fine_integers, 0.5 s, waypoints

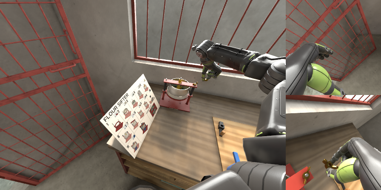R 502 -586 270, 1 -1 -100, -12 -99 1, 3, tips 15 35 124, 16 61 126, 7 44 66, -10 42 59, -22 41 53. L 376 345 415, 1 0 -100, -98 -17 -1, 96, tips 15 12 123, 21 -106 124, 4 -106 125, -13 -107 122, -28 -104 102. Base. Head -19 42. Camera 103 -27 638, 70 -24 -67, -33 -94 0
50184,-58638,27024,31272,-1871,238,284,1524,3476,12438,1571,6126,12584,671,4395,6591,-984,4220,5896,-2182,4070,5299,37554,34463,41496,-24040,20147,-166,9600,1505,1199,12308,2110,-10567,12423,401,-10621,12530,-1254,-10690,12154,-2814,-10438,10221,0,0,0,-3345,7324

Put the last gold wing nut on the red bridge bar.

50069,-58668,27132,31286,-1640,268,0,1595,4082,12249,1653,5483,12384,667,4412,6551,-993,4216,5858,-2156,4120,5249,37515,34415,41521,-23937,20293,-24,9600,1501,1195,12310,2112,-10563,12425,401,-10616,12531,-1257,-10692,12153,-2816,-10435,10224,1206,3507,2076,-3350,7324
